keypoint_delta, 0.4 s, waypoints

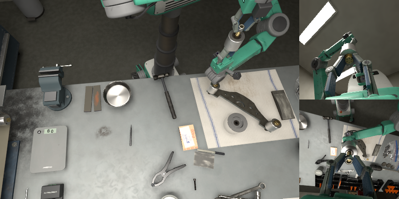R 278 485 412, 6 100 2, 99 -6 11, 19. L 288 595 412, -7 -100 -3, 85 -7 51, 19. Base. Camera 1010, 0 94 34, 100 0 0

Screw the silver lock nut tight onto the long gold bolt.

R500500501524499517474503481 L500499502472502500533498500 B500500500
